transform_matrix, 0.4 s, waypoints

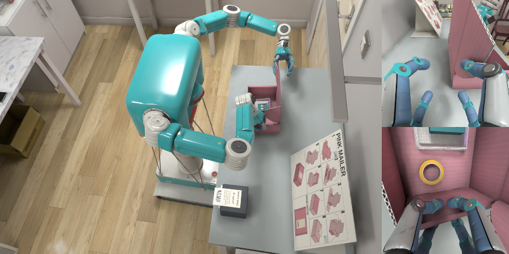R 430 -21 862, 37 5 -93, 74 -63 25, 10, tips 0 -12 122, 13 0 122, 0 12 122, -12 0 123. L 506 273 925, 9 -94 -34, -68 -31 66, 66, tips 0 39 123, 40 0 123, 0 -40 123, -40 0 123. Base. Camera 425 -821 2160, -21 49 -85, 97 21 -12
right matrix: 0.570 0.736 0.365 0.430 0.776 -0.628 0.053 -0.021 0.268 0.253 -0.929 0.862; gripper: 0.010; thumb: 0.000 -0.012 0.122; index: 0.013 0.000 0.122; middle: 0.000 0.012 0.122; ring: -0.012 0.000 0.123
left matrix: 0.726 -0.682 0.091 0.506 -0.171 -0.307 -0.936 0.273 0.666 0.664 -0.339 0.925; gripper: 0.066; thumb: 0.000 0.039 0.123; index: 0.040 0.000 0.123; middle: 0.000 -0.040 0.123; ring: -0.040 0.000 0.123
base: 0.000 0.000 0.000

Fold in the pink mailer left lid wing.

right matrix: 0.574 0.736 0.358 0.430 0.774 -0.631 0.055 -0.022 0.266 0.245 -0.932 0.854; gripper: 0.000; thumb: 0.000 0.008 0.109; index: -0.015 0.000 0.102; middle: 0.000 -0.016 0.102; ring: 0.018 0.000 0.100
left matrix: 0.726 -0.682 0.089 0.475 -0.171 -0.305 -0.937 0.264 0.666 0.665 -0.338 0.925; gripper: 0.067; thumb: 0.000 0.040 0.124
